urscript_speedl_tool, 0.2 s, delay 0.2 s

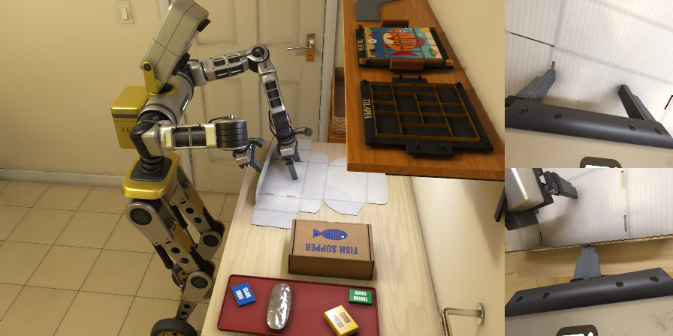R -13 989 1406, 45 88 18, -11 25 -96, 0. L 129 1043 1479, 27 96 -4, -15 0 -99, 110. Base. Camera 1060, -2 57 82, 100 4 0

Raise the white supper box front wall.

speedl(in_tool([0.049, 0.033, 0.074, 0.13, -0.29, 0.12]), a=5) # right
rq_move(255) # right
speedl(in_tool([0.000, 0.000, 0.000, 0.00, 0.00, 0.00]), a=5) # left
rq_move(0) # left
set_base([0.000, 0.000, 0.00])
